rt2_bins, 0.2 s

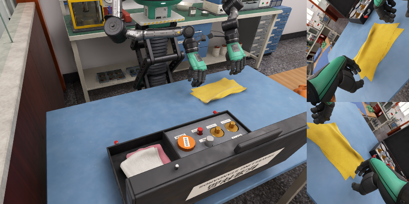R 464 -34 57, -9 -18 -98, 96 26 -13, 28, tips 14 25 125, 21 68 125, 4 68 126, -13 69 122, -27 70 110. L 449 198 58, -8 18 -98, -96 24 12, 24, tips 15 -27 124, 21 -66 125, 4 -66 125, -13 -67 122, -28 -68 109. Base. Camera 1114 -537 546, -72 33 -61, 41 91 1

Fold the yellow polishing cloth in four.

0 115 127 118 125 124 134 180 128 128 128 128 128 128 128 128 128 128 128 128 128 128 128 113 128 117 129 125 124 191 128 128 128 128 128 128 128 128 128 128 128 128 128 128 128 128 128 128
